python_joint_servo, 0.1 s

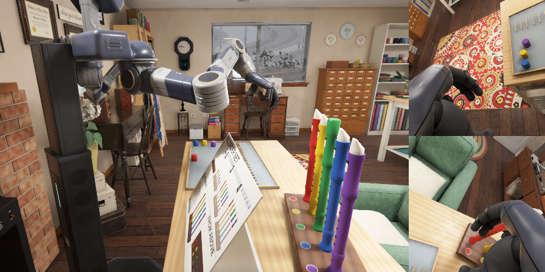R joints 80 86 -67 102 54 -102 67, 441 -475 329, 0 0 -100, 54 -84 1, 52, tips 15 14 124, 24 81 125, 7 81 125, -10 40 66, -21 39 59. L joints 61 68 -49 115 69 -101 16, 444 247 329, 0 0 -100, -94 34 0, 50, tips 15 -15 124, 23 -79 126, 7 -79 125, -10 -41 66, -21 -39 59. Torso joints 675. Base. Camera -385 -968 496, 69 67 -29, 69 -72 -1
right.servo_j([1.392, 1.508, -1.171, 1.781, 0.937, -1.779, 1.177])
right.gripper.move(0.052)
right.move_thumb(0.015, 0.014, 0.124)
right.move_index(0.024, 0.081, 0.125)
right.move_middle(0.007, 0.081, 0.125)
right.move_ring(-0.010, 0.040, 0.066)
right.move_little(-0.021, 0.039, 0.059)
left.servo_j([1.058, 1.188, -0.848, 2.000, 1.211, -1.756, 0.281])
left.gripper.move(0.050)
left.move_thumb(0.015, -0.015, 0.124)
left.move_index(0.023, -0.079, 0.126)
left.move_middle(0.007, -0.079, 0.125)
left.move_ring(-0.010, -0.041, 0.066)
left.move_little(-0.021, -0.039, 0.059)
torso.move(0.675)
base.move(0.000, 0.000, 0.000)

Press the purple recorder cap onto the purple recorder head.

right.servo_j([1.279, 1.477, -1.216, 1.817, 0.918, -1.764, 1.224])
right.move_thumb(0.015, 0.013, 0.124)
left.servo_j([1.059, 1.188, -0.847, 2.000, 1.211, -1.756, 0.282])
left.gripper.move(0.049)
left.move_index(0.023, -0.080, 0.126)
left.move_ring(-0.010, -0.040, 0.065)
